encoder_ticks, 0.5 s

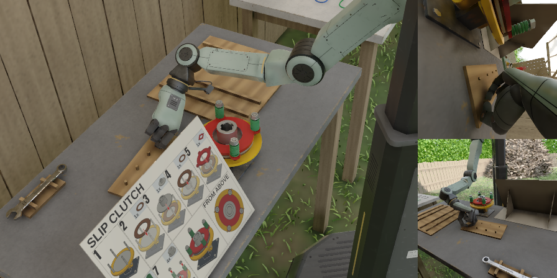R joints -62 30 56 52 -77 -130, 230 638 13, 0 57 -82, -99 12 8, 0, tips 22 43 128, 26 64 130, 8 54 76, -13 52 67. Torso joints 696. Base. Camera -980 540 1149, 72 -3 -69, -11 -99 -6
1345,2394,2689,2642,1167,569,0,22,43,128,26,64,130,8,54,76,-13,52,67,696,0,0,2048

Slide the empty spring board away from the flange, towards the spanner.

1293,2405,2668,2637,1229,604,0,24,53,123,27,54,125,8,54,76,-13,52,67,696,0,0,2048
